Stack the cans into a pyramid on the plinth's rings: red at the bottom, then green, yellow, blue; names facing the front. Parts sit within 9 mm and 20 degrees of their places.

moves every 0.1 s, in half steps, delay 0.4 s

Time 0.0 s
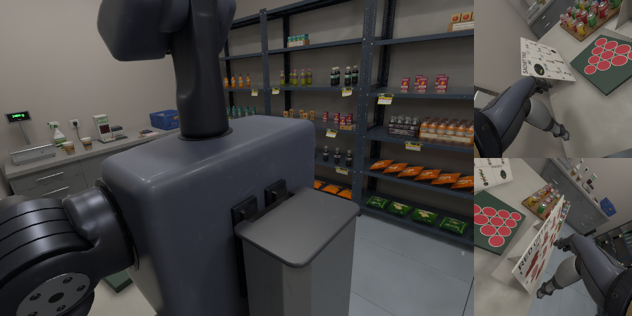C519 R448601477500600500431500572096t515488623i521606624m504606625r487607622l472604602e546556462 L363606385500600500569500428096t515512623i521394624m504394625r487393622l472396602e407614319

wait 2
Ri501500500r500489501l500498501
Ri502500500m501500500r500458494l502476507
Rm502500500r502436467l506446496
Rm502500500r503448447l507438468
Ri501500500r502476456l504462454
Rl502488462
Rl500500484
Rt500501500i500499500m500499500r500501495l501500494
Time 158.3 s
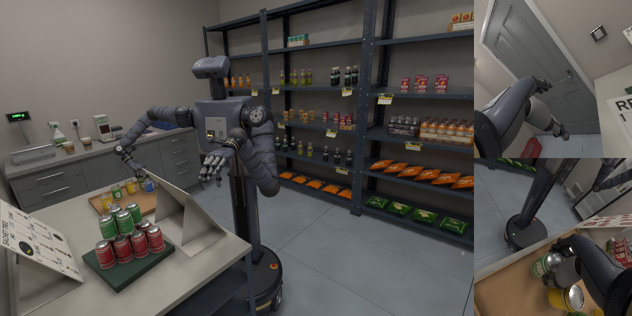C519 R336649612500600500595500470047t515514625i525575626m506576626r490541566l478539559e359558658 L468587448474582449536557573096t515512623i521394624m504394625r487393622l472396602e523630512

Rt502527494i499485497m500486496r500500497
R500492500r500500497l500500498
R500480500l500500498
R502452500r500500497l500500498e520500521
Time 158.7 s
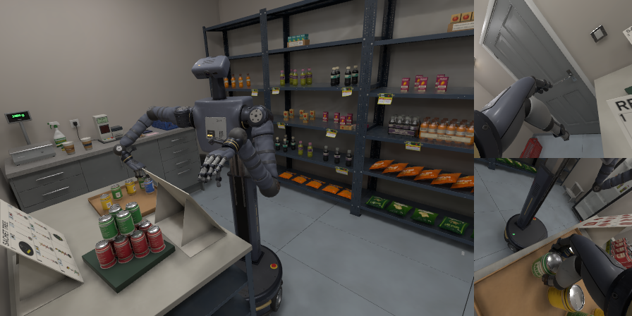C519 R336650612500600500595500470045t515516624i524577625m506576625r490541563l479540557e359558658 L468587448474582449536557573096t515512623i521394624m504394625r487393622l472396602e523630512

R502416500e532496528
R502390498500502500500r500501497l500501498e535494532
R503382495500504500500
R510382476500508500500
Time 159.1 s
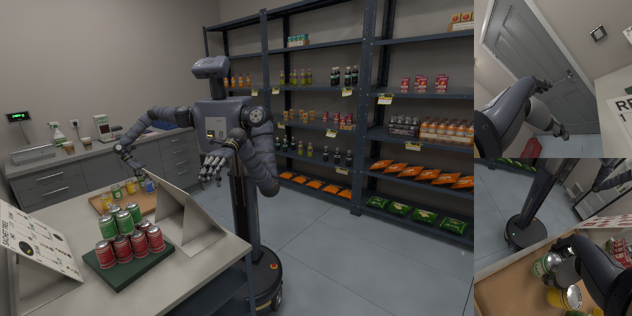C519 R336643612500600500595500470045t515516624i525576625m506576625r490541560l479540554e361558661 L468587448475582449536557573096t515512623i521394624m504394625r487393622l472396602e523631512

R520384447500514500500r499501498l500501498
R533386416500520500500
R544384392500524498500
R550384378500528498500
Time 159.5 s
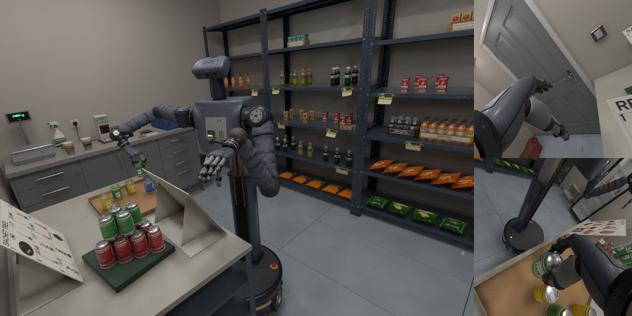C519 R337620610500600500594500467045t515516624i525576625m506576625r490542558l478541553e367556666 L468587448474582449536557573096t515512623i521394624m504394625r487393622l472396602e523631512

R549384374500528500500
R549390374500528498500
R551400374500528498500
R551426374500528498500
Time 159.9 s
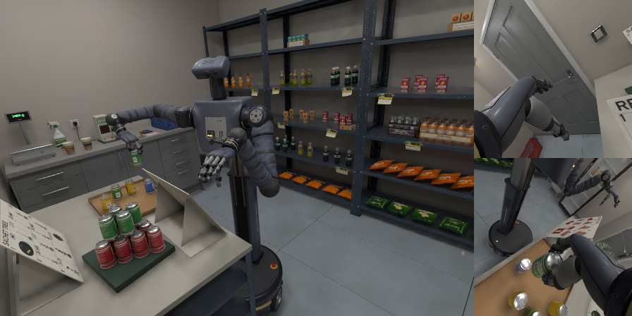C519 R347592585499600500586501449045t515516625i525576625m506576625r490542556l478542551e363555663 L468587448475582449536557573096t515512623i521394624m504394625r487393622l472396602e523631512

R551460374498528500500
R549486376498530500500
R549498376498530498500
R549502374500528498500e467500392
